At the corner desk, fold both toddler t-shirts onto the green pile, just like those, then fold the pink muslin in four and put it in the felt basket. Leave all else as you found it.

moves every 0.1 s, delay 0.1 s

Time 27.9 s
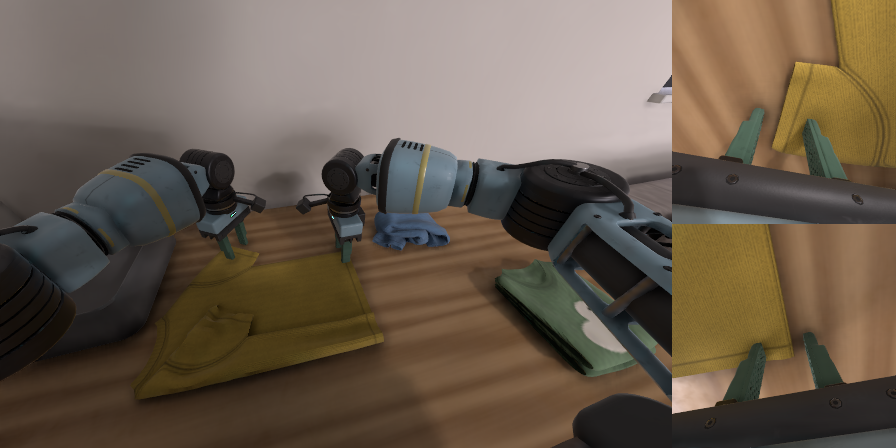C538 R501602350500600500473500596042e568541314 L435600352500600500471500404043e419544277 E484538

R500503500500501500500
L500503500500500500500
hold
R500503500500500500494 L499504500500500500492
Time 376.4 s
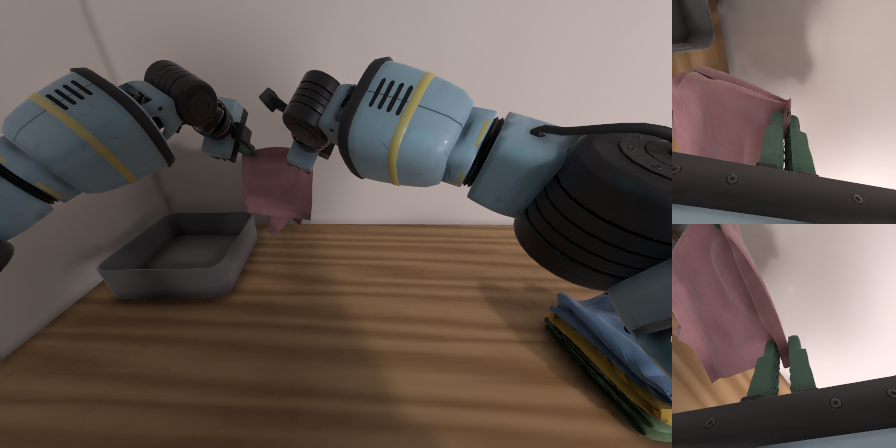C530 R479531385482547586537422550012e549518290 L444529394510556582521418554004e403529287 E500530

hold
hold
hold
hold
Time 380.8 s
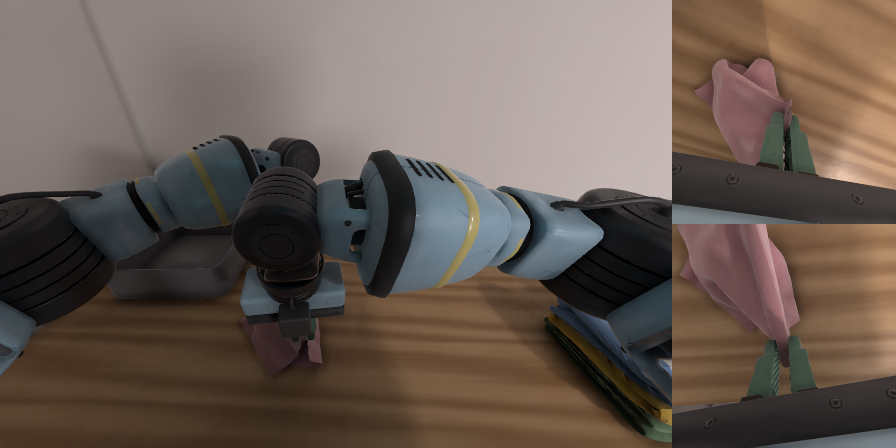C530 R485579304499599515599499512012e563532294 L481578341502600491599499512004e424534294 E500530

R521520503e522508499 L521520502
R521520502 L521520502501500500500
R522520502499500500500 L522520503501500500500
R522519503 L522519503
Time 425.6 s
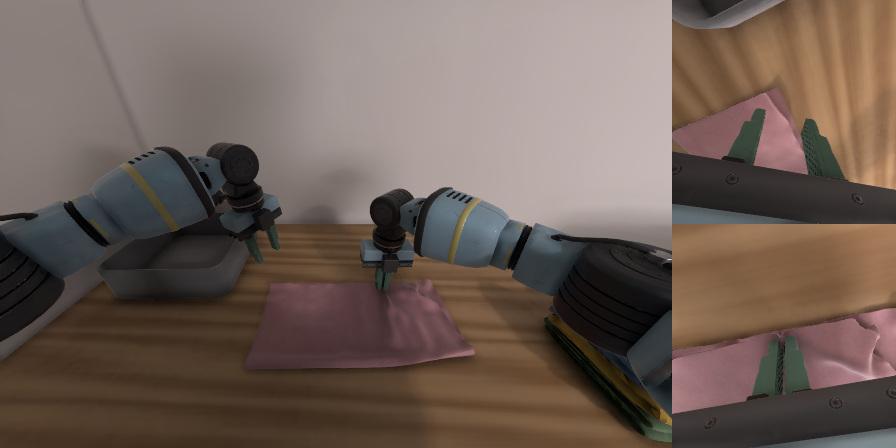C530 R525605353500600500600500504003e574546295 L457580356514599505556488582040e407540291 E500530

R500501500
hold
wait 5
R498491498
R495481496
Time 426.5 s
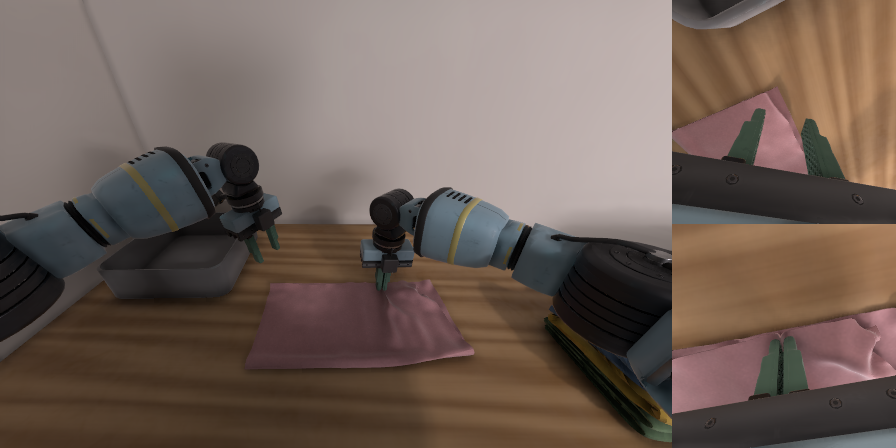C530 R525605353500600500600500504003e574546295 L457580356514599505556488582040e407540291 E500530

R494476496
R494478496
R494481496e497486500
R493483495
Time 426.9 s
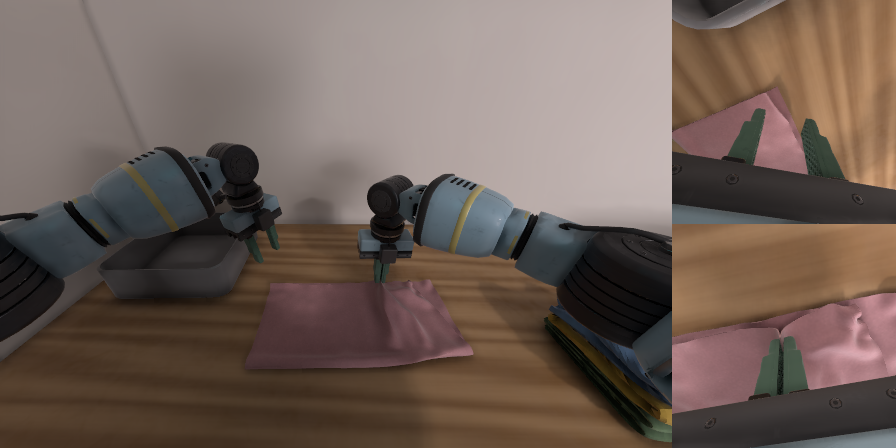C530 R522596352500600500600500504003e574542294 L457580356514599505556488582040e407540291 E500530

R493485495
R492486495
R492488495
R492490495
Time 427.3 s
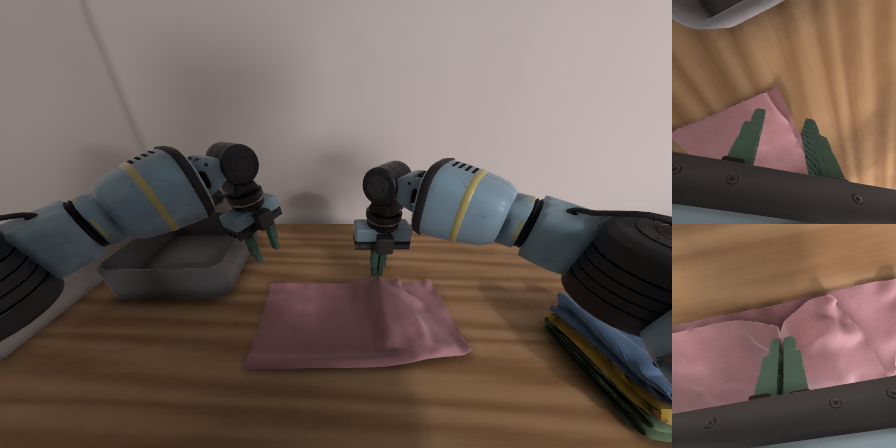C530 R519589350500600500600500504003e573537294 L457579356514599505556488582040e407540290 E500530

R491492494
R491493494
hold
hold
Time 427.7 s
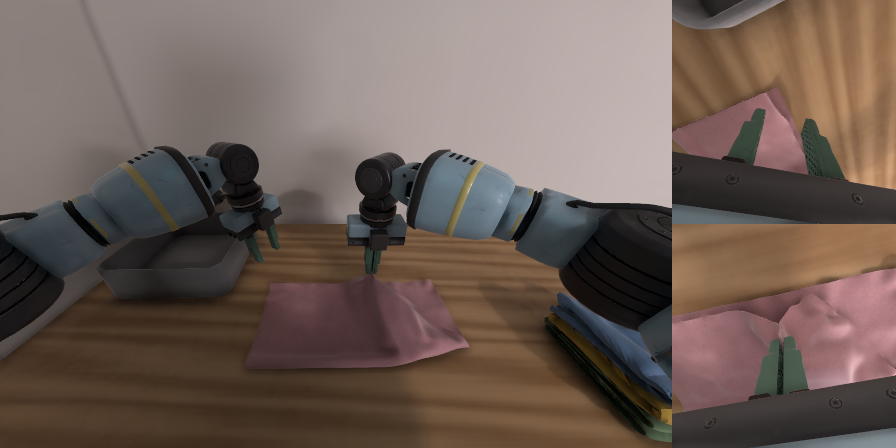C530 R515586347500600500600500504003e571535294 L457579356514599505556488582040e407540290 E500530

R500500500
hold
R499501500
R497507499
R495513497
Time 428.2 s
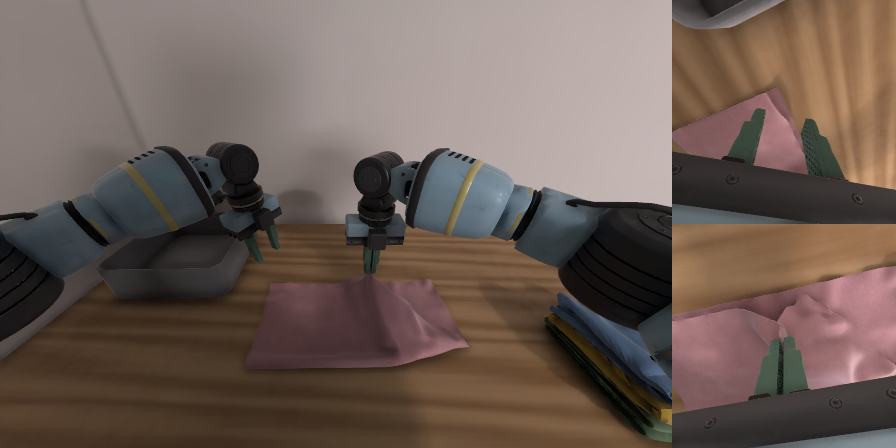C530 R515585347500600500600500504003e571535294 L457579356514599505556488582040e407540290 E500530

R495516496
R495517497
R496517498
R497517498
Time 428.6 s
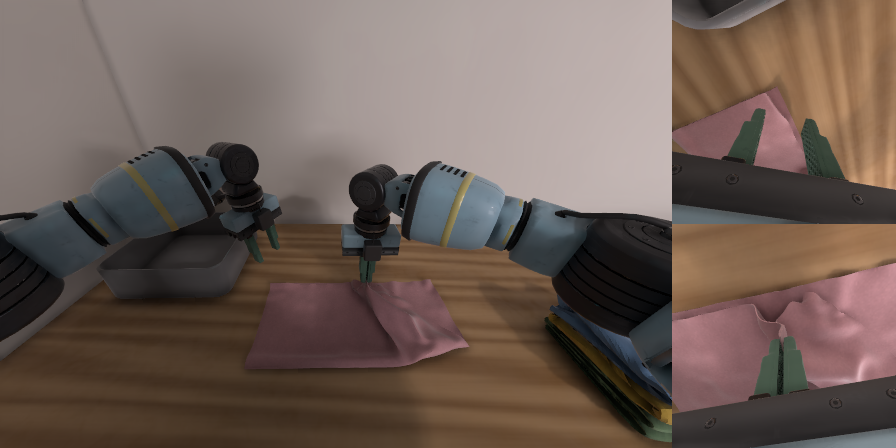C530 R513592346500600500600500504003e571539295 L457579356514599505556488582040e407540290 E500530

R498518498
R498519498
R499518499e500505500
R500513499500500500511
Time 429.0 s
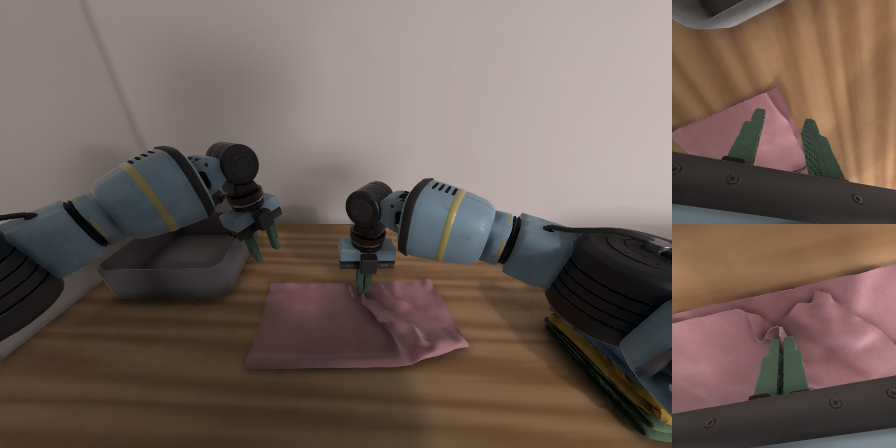C530 R512601345500600500600500504003e571543295 L457579356514599505556488582040e407540290 E500530

R499506500
hold
R500502500
hold
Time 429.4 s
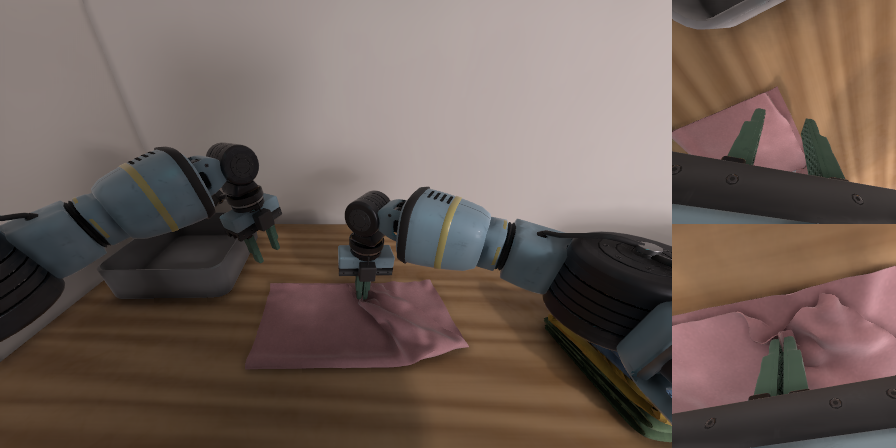C530 R511603345500600500600500504003e570544295 L457580356514599505556488582040e407540291 E500530

hold
R500500500500500500513
hold
hold
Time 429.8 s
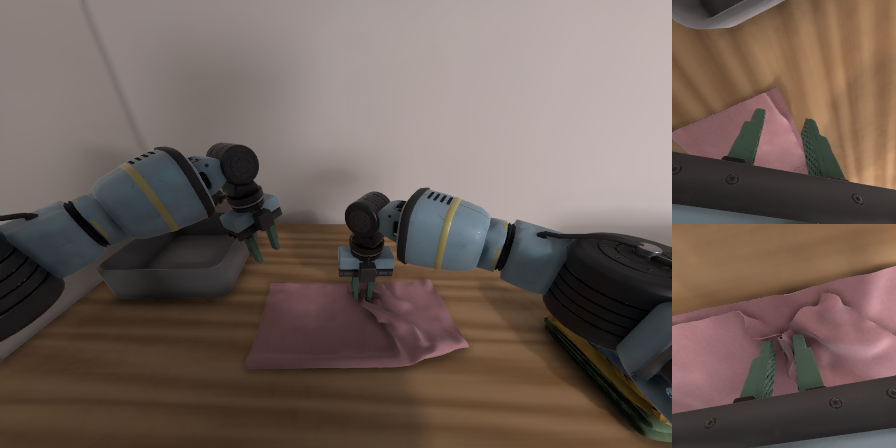C530 R512604345500600500600500504026e570544295 L457580356514599505556488582040e407540291 E500530

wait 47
R500499500
R501494500
R502488501
R504482503
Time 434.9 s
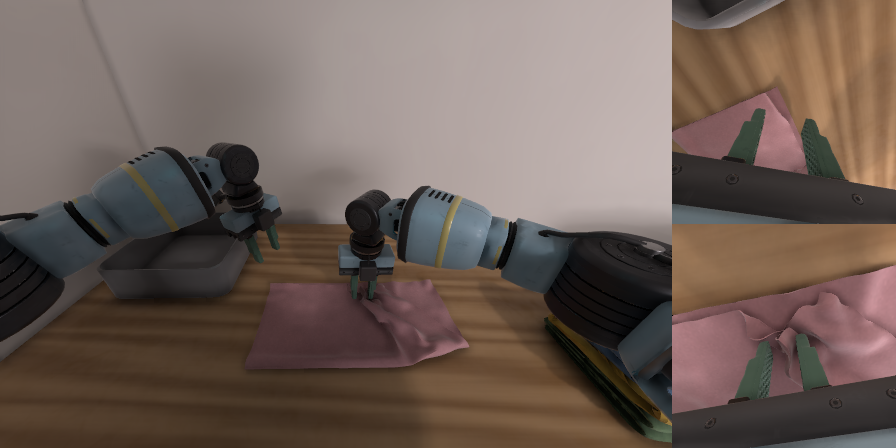C530 R512602345500600500600500504027e571544295 L457580356514599505556488582040e407540290 E500530

R506478504
R507479504
R508484504500500500494
R512491505
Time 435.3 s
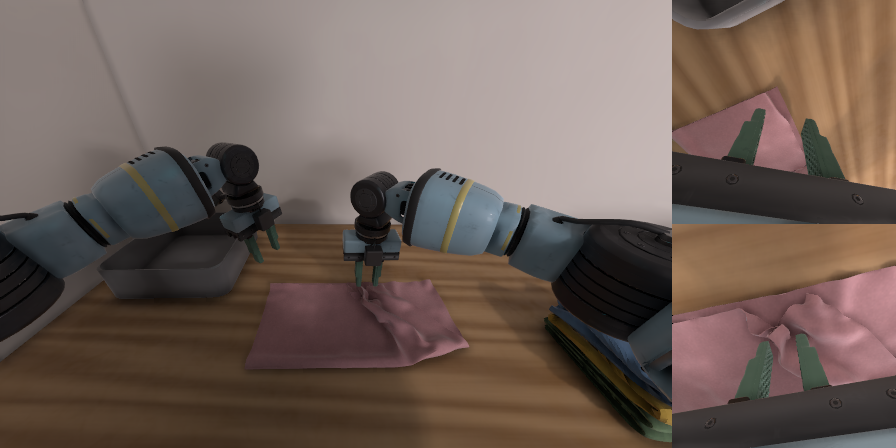C530 R514593346500600500600500504027e571540295 L457580356514599505556488582040e407540291 E500530

R516496505500500500491
R521498506
R523499506
R515500504
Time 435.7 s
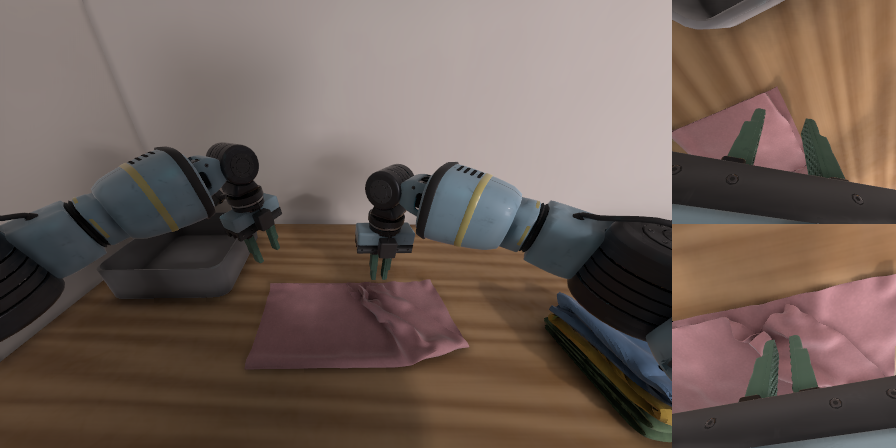C530 R522591349500600500600500504014e575539294 L457580356514599505556488582040e407540291 E500530

R505500501
hold
hold
R498508502500494500496
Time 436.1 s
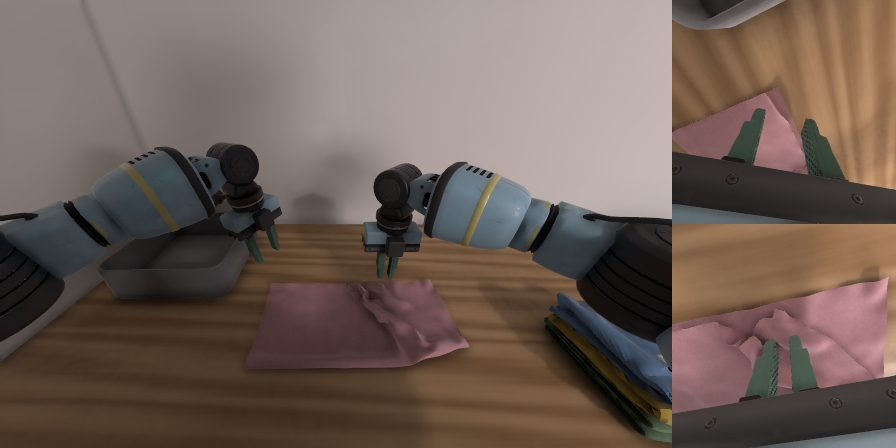C530 R525591349500600500600500504014e578539293 L457580356514599505556488582040e407540291 E500530

R497515503500487500494e495504502
R496518503500484500500
R497515503500485500495
R498515502500485500500
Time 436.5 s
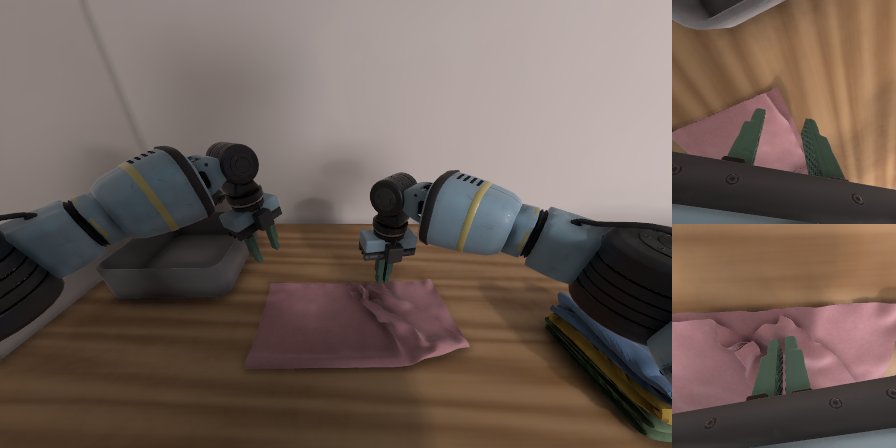C530 R523597350500600500597500525000e576542294 L457579356514599505556488582040e407540290 E500530

R499514501500486500500
R499512500500491500500
R499510500
R500509500
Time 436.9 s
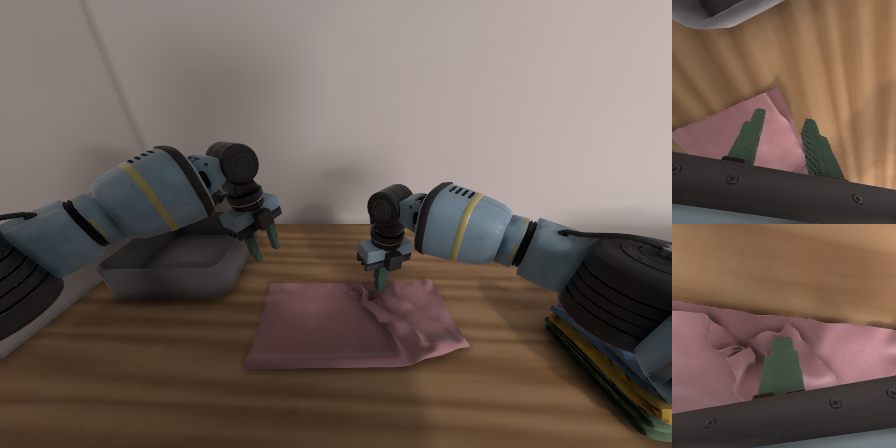C530 R523603351500600500593500538000e575545294 L457579356514599505556488582040e407540290 E500530

R500508500
hold
R501502500
R503502500500503500500
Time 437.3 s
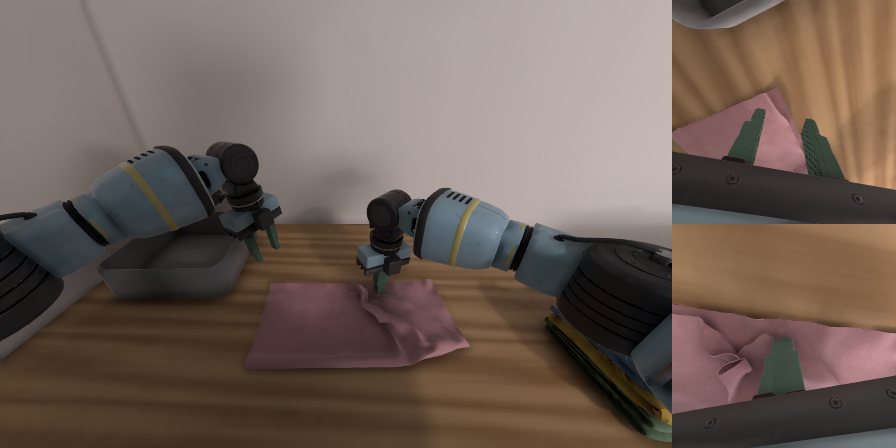C530 R523605351500600500593500538000e575546294 L457579356514599505556488582040e407540291 E500530

R505501499500507500500
R509501497500509500500
R513502496500509500500
R516502496500508500500
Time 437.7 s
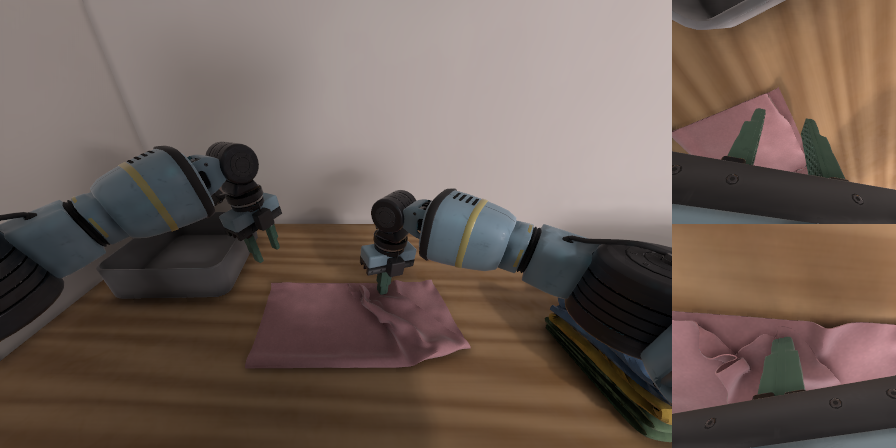C530 R526605350500600500596500527000e579546293 L457579356514599505556488582040e407540291 E500530

R518501496500508500500e516497496
R520501496499509499500e516496495
R520501496499509499500
R518501497500508500500
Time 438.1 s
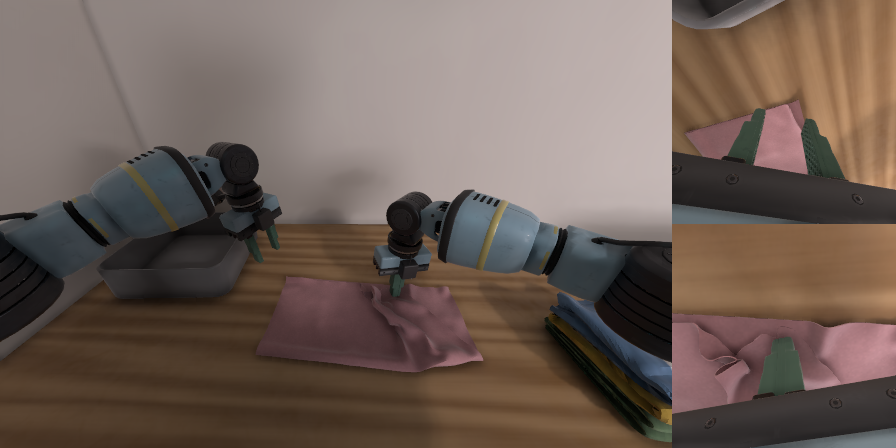C530 R533605348500600500599500516000e584545292 L457579356514599505556488582040e407540290 E500530

R518501499500508500500
R517502500500509500500
R516502501499509500500
R516501503499508500500
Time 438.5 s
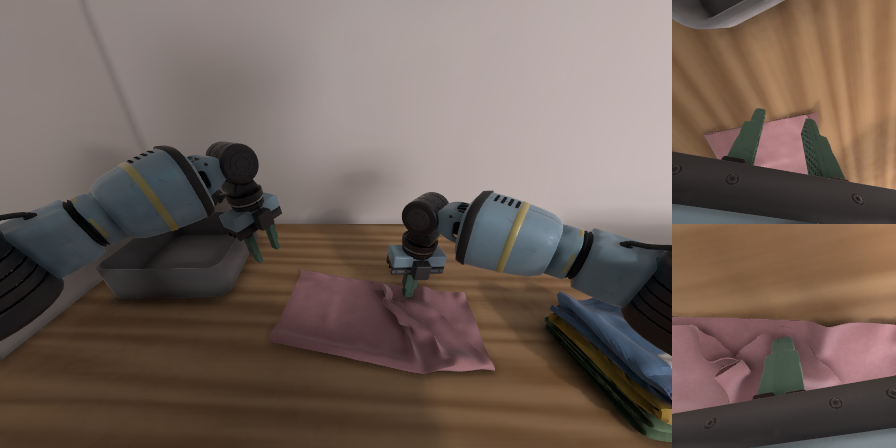C530 R540605348500600501600500504000e590545290 L457579356514599505556488582040e407540291 E500530

R517501504500508500500
R516502506500508500500
R514501506500508500500
R512501506500508499500
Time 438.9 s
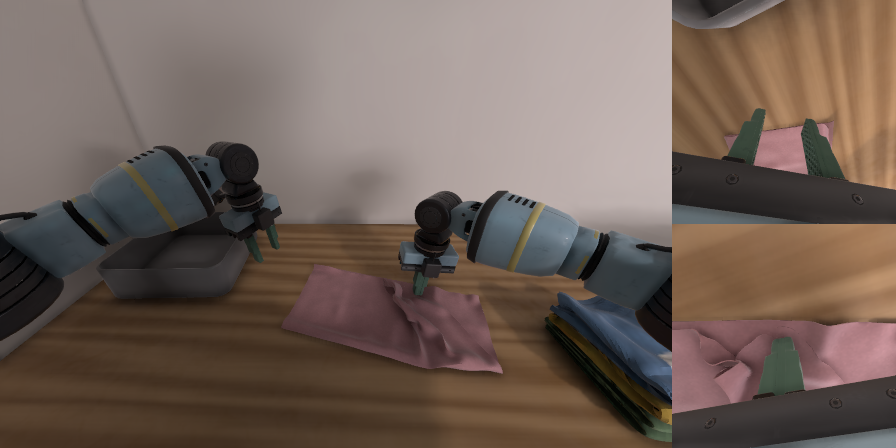C530 R546605350499600500600501492000e593546289 L457579356514599505556488582040e407540291 E500530

R511502507500508499500
R508501507500507500500
R506501506500505500500
R505502507500504500500e496497502
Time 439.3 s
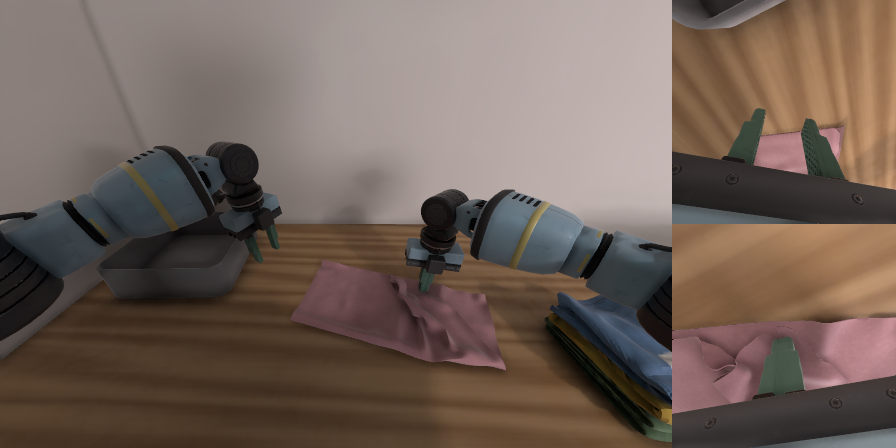C530 R551605352500600500598500481000e594546289 L457579356514599505556488582040e407540291 E500530

R504501507500504500500
R503501508500504500500
R502502507500503500500
R501502505500502500500
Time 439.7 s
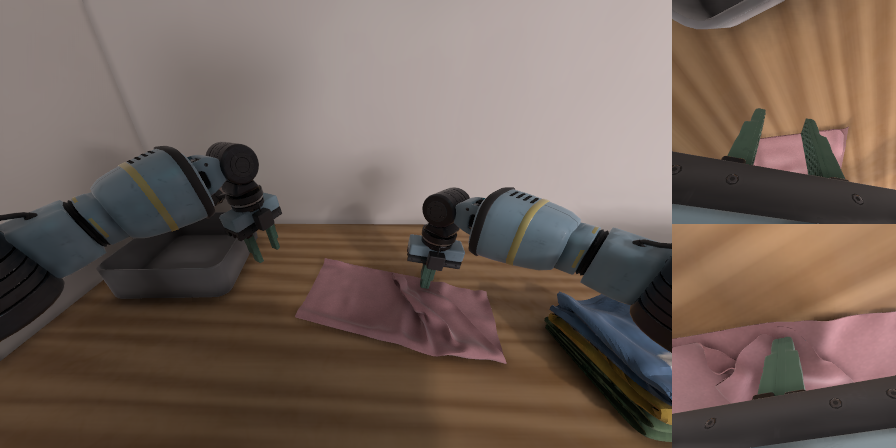C530 R552605355500600500597500475000e592545289 L457579356514599505556488582040e407540291 E500530

hold
hold
hold
L508500502501506501500
L516500504503513502497e513495504
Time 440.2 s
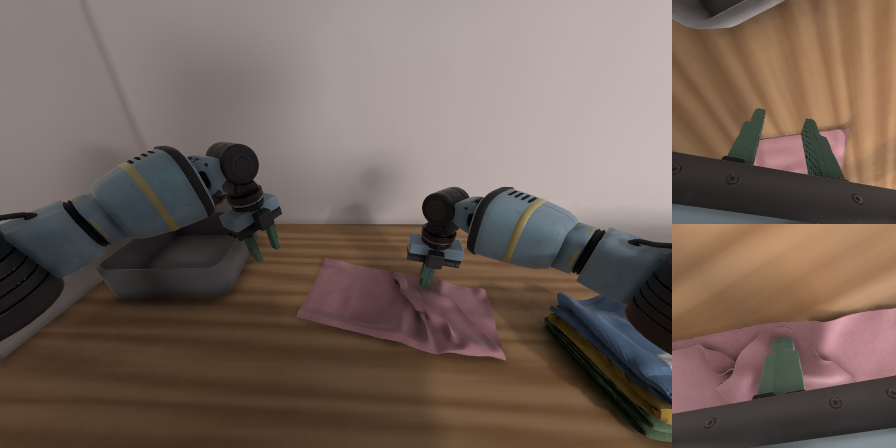C530 R552605356500600500597500474000e591545290 L457579356514599505556488582040e407540291 E500530

L520501505504516503500
L519501505504515503500
L520501505504515502500
L520502505504515502500
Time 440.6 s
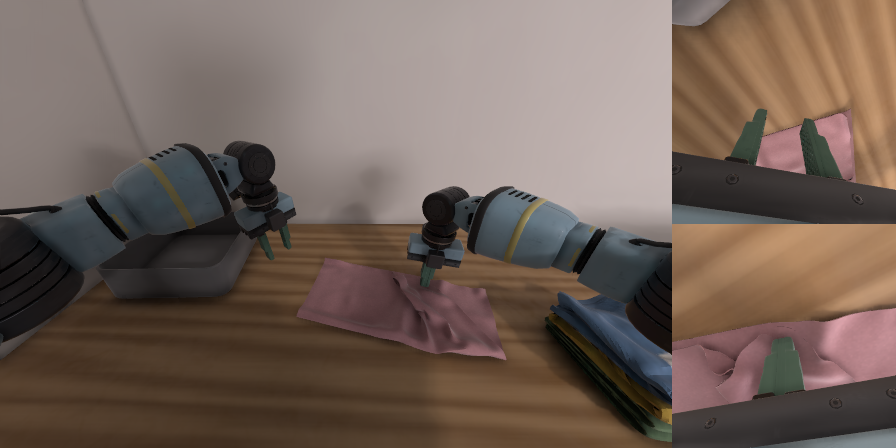C530 R552605356500600500597500474000e591545290 L466579358512599508574486565037e415538293 E500530

L519502505504515502500
L518502505504515503496
L519503505504515503500
L520503505505515502497
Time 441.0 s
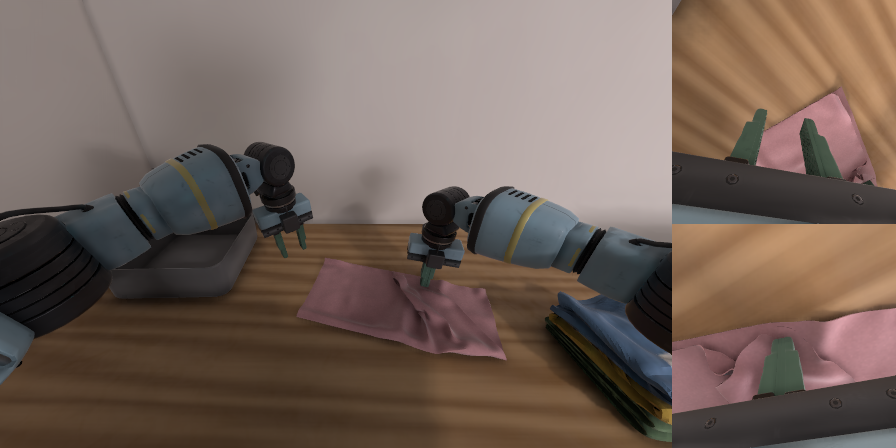C530 R552605356500600500597500474000e591545290 L473580360511599511586485549035e420539294 E500530

L519503505504514502500
L519503504504515502500
L520506505504515503500
L520508505504514504500
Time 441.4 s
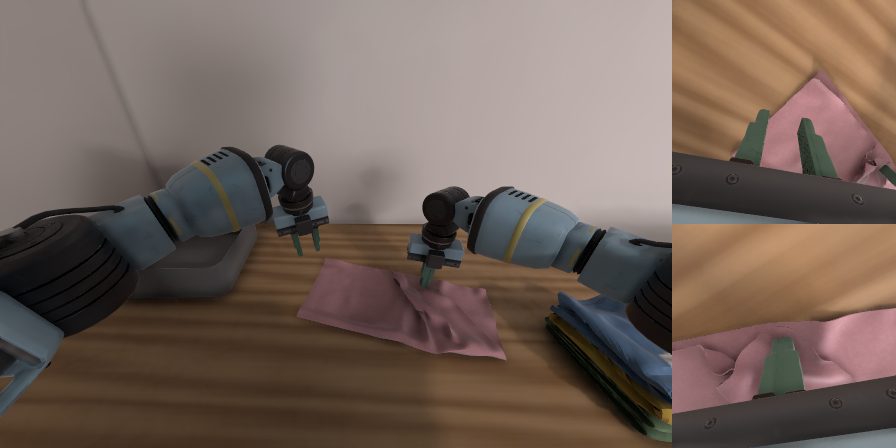C530 R552605356500600500597500474000e591545290 L482582362510598516596486524032e429539295 E500530

L522512505504514504500e522501501
L523516505505514504500
L523518505505514504500
L522520505504514504500
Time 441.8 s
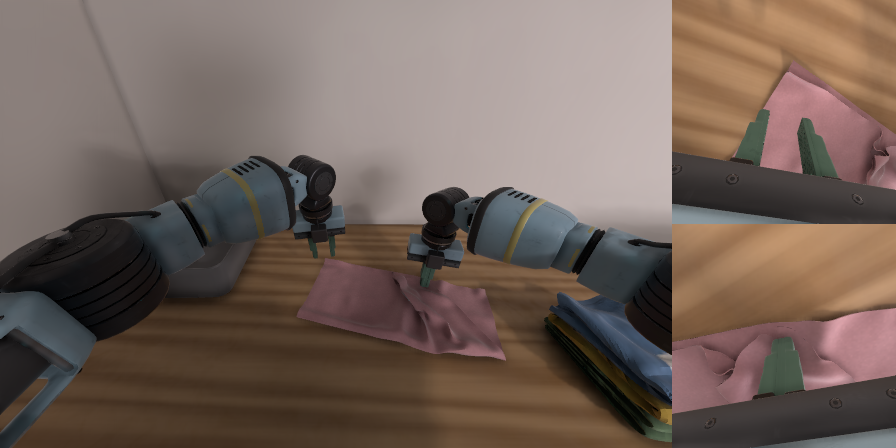C530 R552605356500600500597500474000e591545290 L491587364509598519599490505032e436541295 E500530

L520519505504514503500
L518519504504514503500
L513518503504514504500
L509515502504513504500
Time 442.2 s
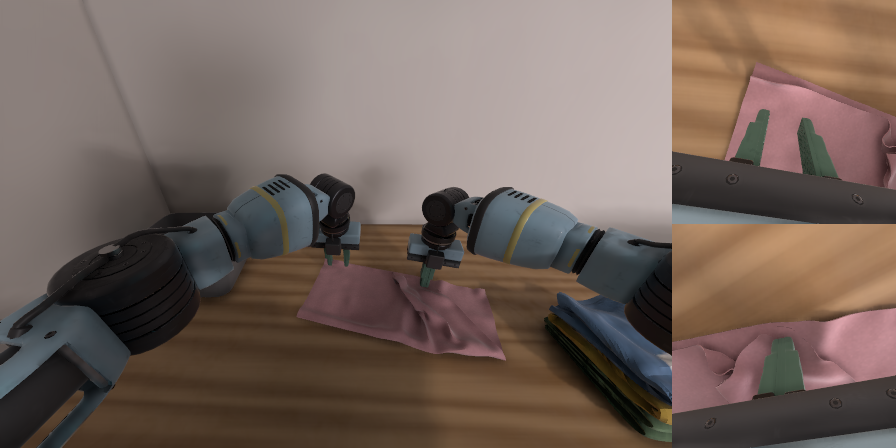C530 R552605356500600500597500474000e591545290 L499595366508597523599496483032e445545295 E500530

L505512501503508502500
L503509501
L502508500
L501507500
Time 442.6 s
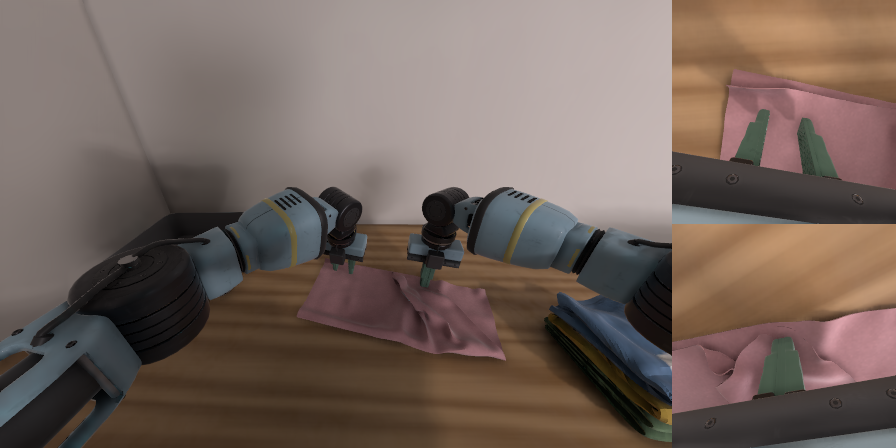C530 R552605356500600500597500474000e591545290 L502601366508596527596500471032e446548294 E500530

hold
hold
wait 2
L501502500
L501503500
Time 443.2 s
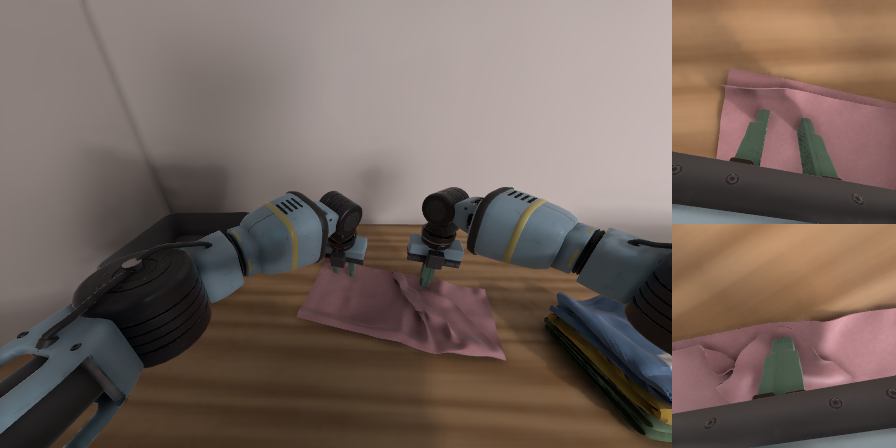C530 R552605356500600500597500474000e591545290 L502602366508596527596500471032e446549294 E500530

L500503500
L500503500500501500497
hold
hold
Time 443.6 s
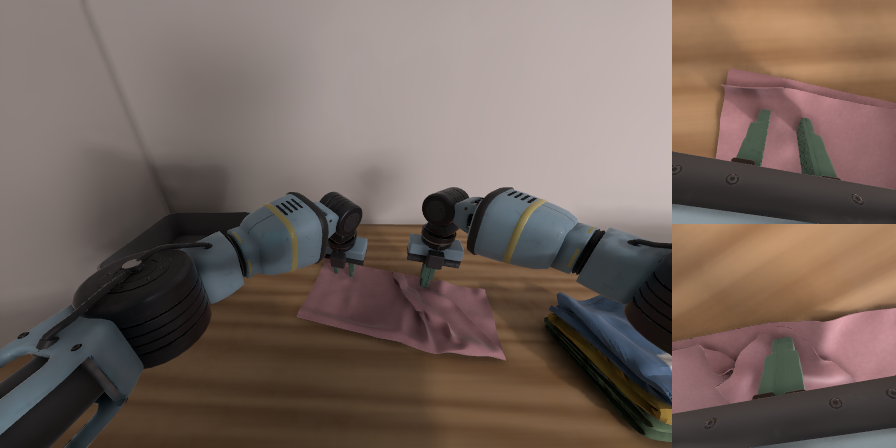C530 R552605356500600500597500474000e591545290 L503603366509596527596500471029e446550294 E500530

hold
hold
R506501497500501500500
R511501494500503500500
R515502493499504500500
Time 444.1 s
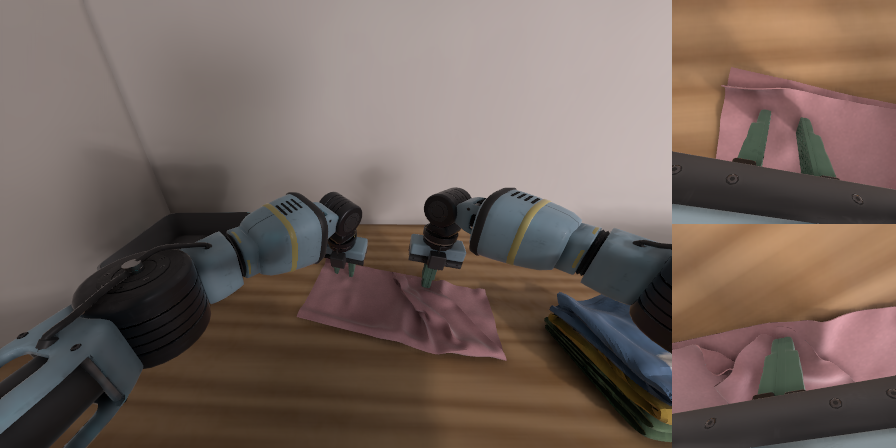C530 R554605355500600501596500473000e592545289 L503603366509596527596499471029e446550294 E500530

R514502493499504500500
R515501493500504500500
R515501494500504500500
R514502494499504500500
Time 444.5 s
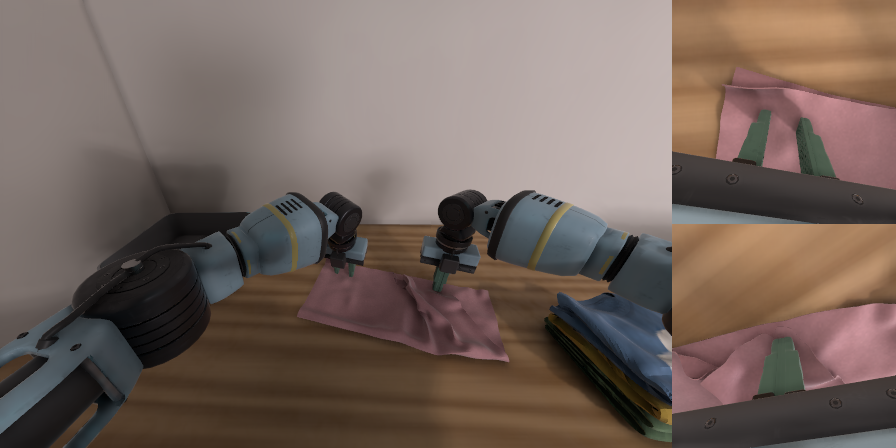C530 R561605352499600501594501466000e600546286 L503603366509596527596499471029e446550294 E500530

R513502495499504499500
R514501495500504499500
R514501496500504500500
R514502496500504500500
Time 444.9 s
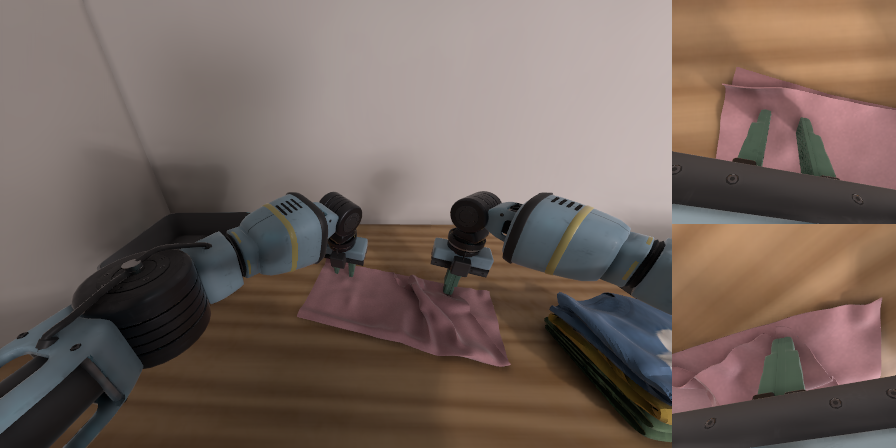C530 R566605350500600500592500461000e604546283 L503603366509596527596499471029e446550294 E500530

R513502496499504500500
R513501496499504500500
R513502497500504500500
R513502497500503500500e507498496
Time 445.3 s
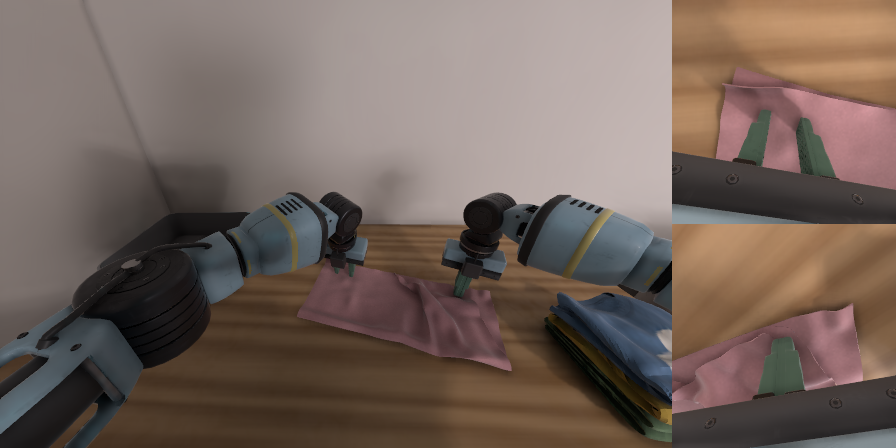C530 R571605349500600500590500456000e607546281 L503603366509596527596499471029e446550294 E500530

R513501497499503500500e506496496
R513502498500504499500
R512502498500504499500
hold
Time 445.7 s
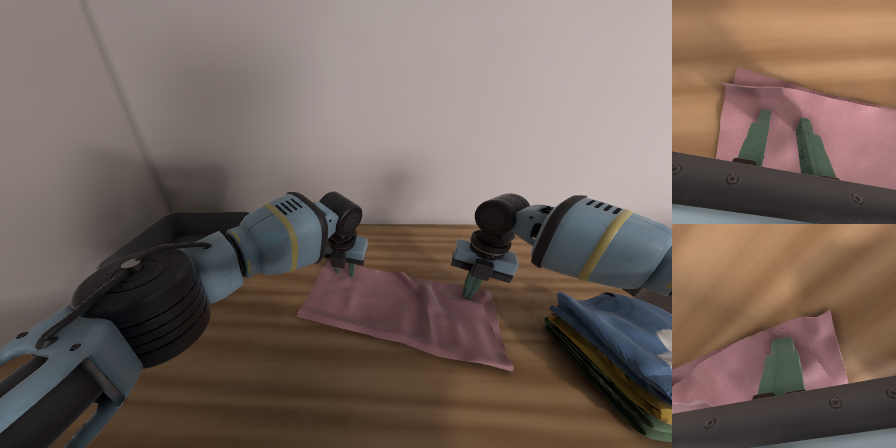C530 R576605347500600501587500451000e610545279 L503603366509596527596499471029e446549294 E500530

R503502500
hold
hold
R508502498
R514502497
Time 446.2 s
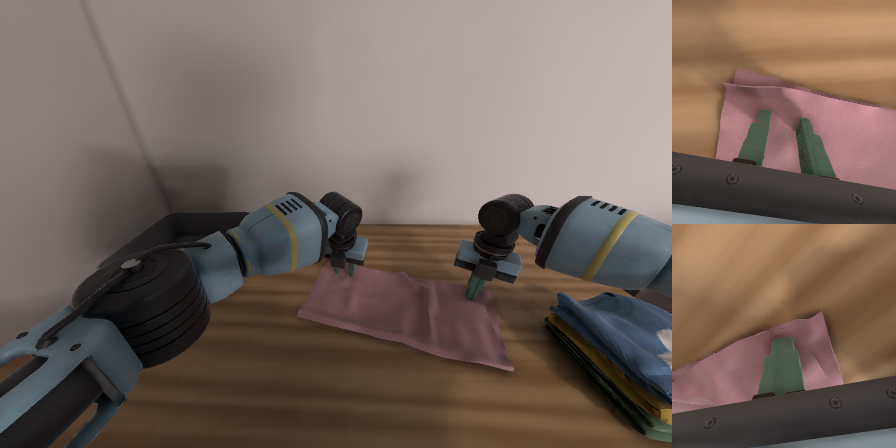C530 R577605347500600500587500451000e611545278 L503603366509596527596499471029e446549294 E500530

R515502497
R512502497
R509502498
R506502499
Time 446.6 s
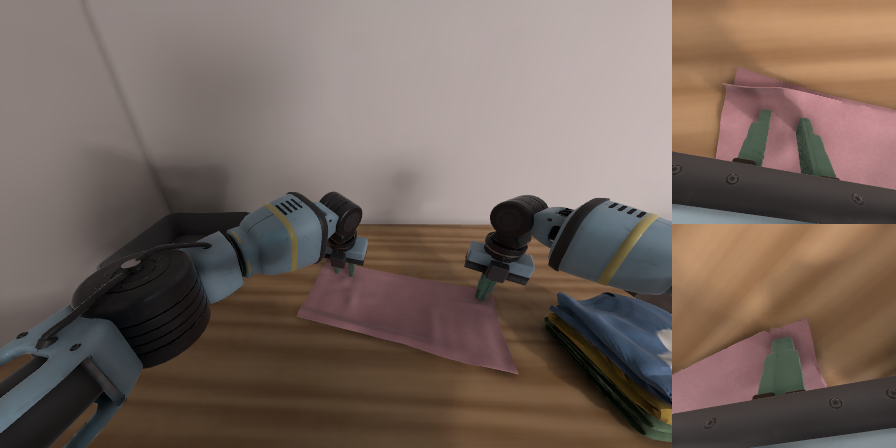C530 R583605346500600500587500450000e614545276 L503603366509596527596499471029e446549294 E500530

hold
R502501499500500500510 L499502501499499501503
R501497500500499500507 L499498501
R500492500500498500508 L499493501500500501504
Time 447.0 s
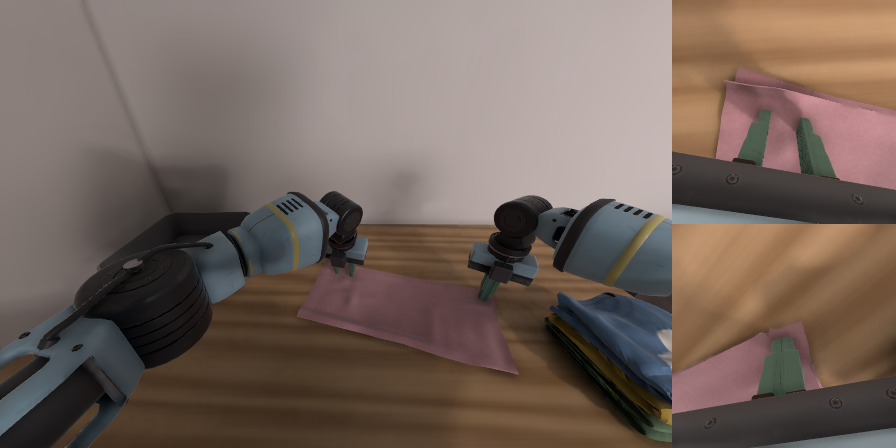C530 R584605345500600500587500450005e615545275 L503603366508596526596500471032e447549294 E500530

R498485500500497500500 L499486500
R498480500500497500504 L499480500
R498479500500496500500 L500479500e502485500
R498481500500496500509 L501480500500500499504
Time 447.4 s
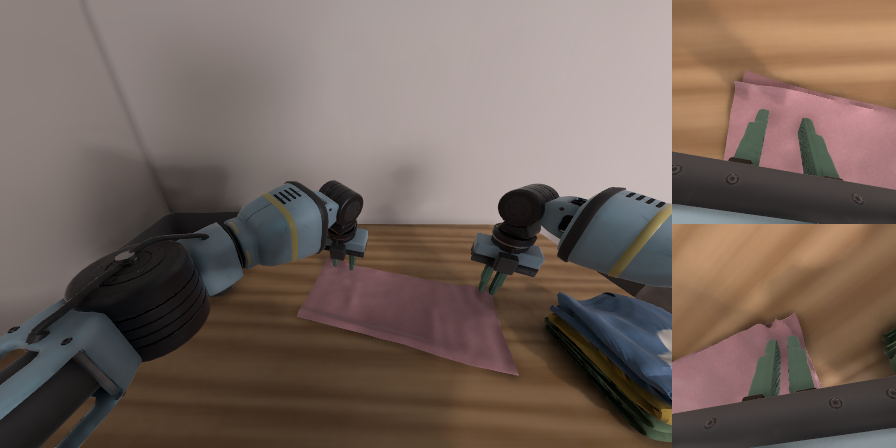C530 R583598345500600501589500454010e615543275 L502596366508596526596500471033e447547294 E500530

R497483499500496500500 L501482500
R495485497501496500509 L501485499499500498500
R492486495502496500500 L503486498499500497500
R490487493502496499509 L504487497499500497505
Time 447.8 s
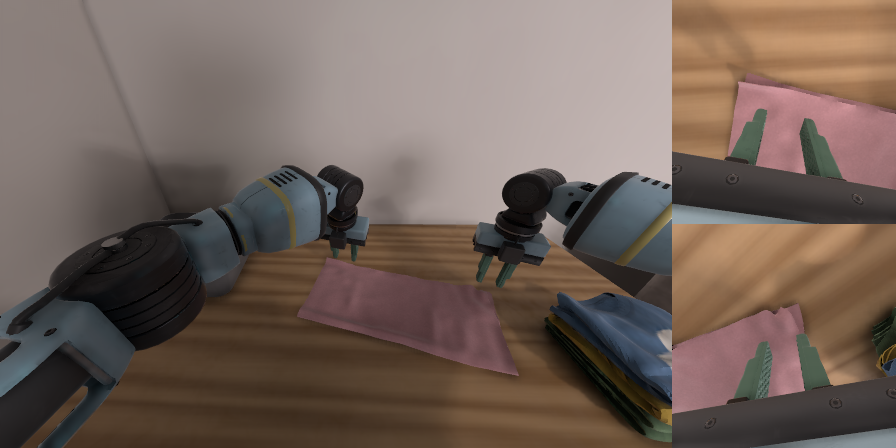C530 R582591345500600502592501460028e615540275 L503589366510596526596498471037e447542294 E500530

R487488492501495499500e502490496 L506487495499501497500
R485488490501495500508e501491498 L507488495499501497503
R483489489502496500500 L507488495499500497500
R484491489502496500500 L507489495500500497500
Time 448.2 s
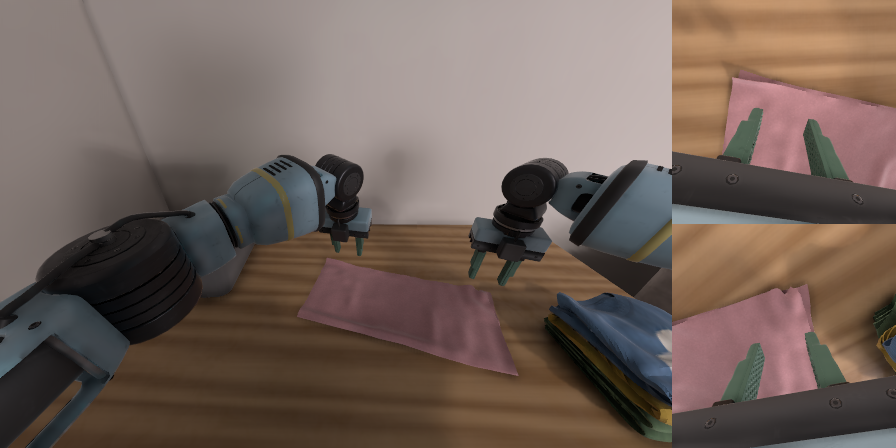C530 R575585340500600505594501467045e616537273 L506583364515596524595492470045e446539294 E500530

R490495492 L505494496
L501498499500500499500
R500500500 L500500500
hold
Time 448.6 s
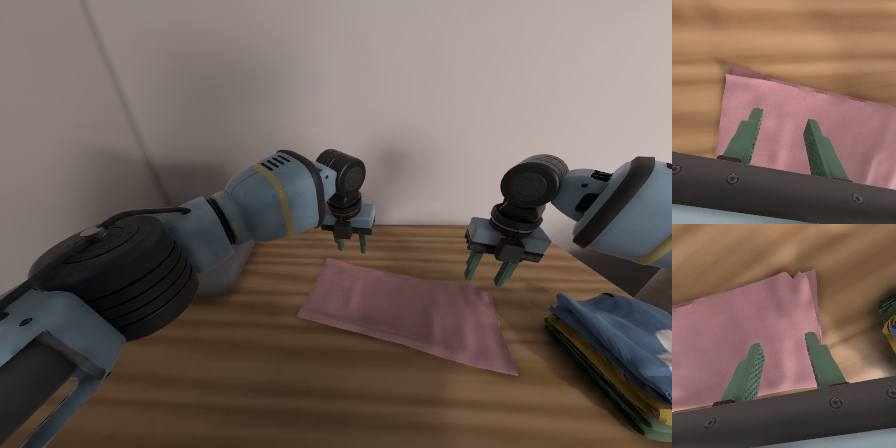C530 R572584338500600506595502469045e617537273 L507581363517595525595491470045e445539294 E500530

hold
hold
R498500501 L498500500
R495500501500499500500 L495500500 B500499498
R492500501 L492501500 B501497496
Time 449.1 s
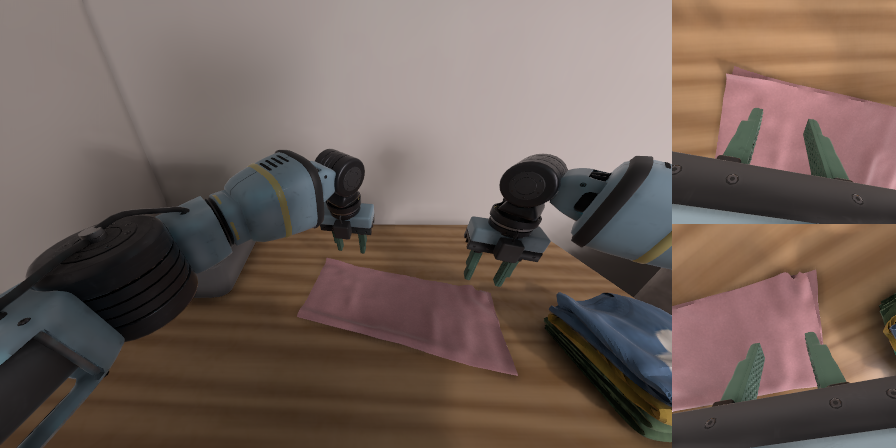C530 R572584338500600505595502469045e616536273 L506581363517595524595491470045e444539294 E500530

R490500502500499500500 L489501500500499500500 B501495494
R486501504500498500500 L485500500499498500500 B501493492
R482500504500498500500 L480500499499498500500 B501492490
R479500504500498500500 L477500498500498500500 B501491488
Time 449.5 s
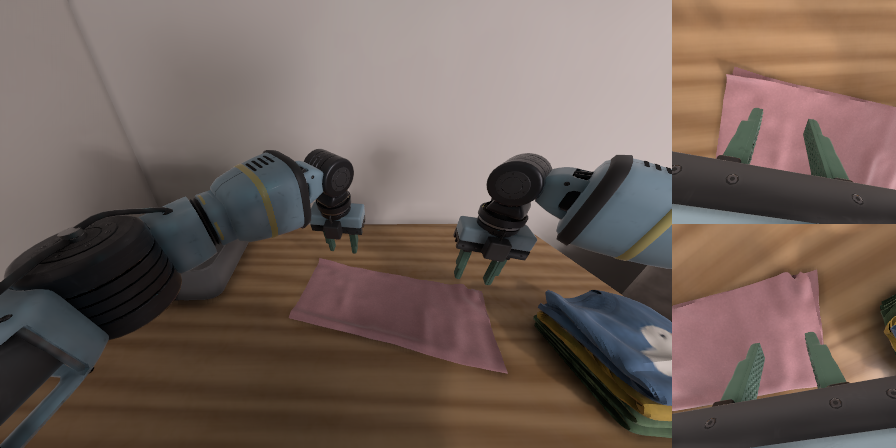C530 R565584340500600505596501472045e612536276 L499581362517596524596491472045e437539295 E500530

R475500504500497500500 L473501498500497500500 B502490486
R472500504500497500500e483496512 L470500497500497500500e469498499 B502489484
R470500505500497500500e481495513 L468500497500497500500e469497498 B502488483
R468500504500496500500e479497513 L465500496500496500500e467499496 B502486482
